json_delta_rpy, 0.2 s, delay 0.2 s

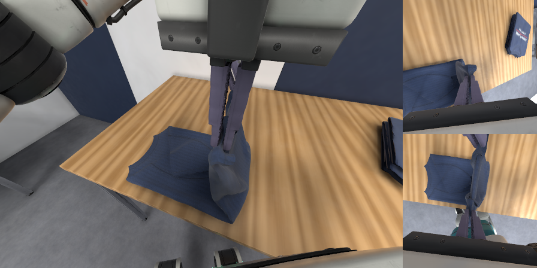R 285 -63 258, 1 0 -100, -46 -89 0, 8. L 457 -144 256, -22 -41 -88, -40 -79 47, 7. Base. Head -8 45. Camera 150 -12 409, 70 -10 -71, -14 -99 0

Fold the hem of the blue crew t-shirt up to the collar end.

{"right": {"grip": 0.04}, "left": {"grip": 0.04}}
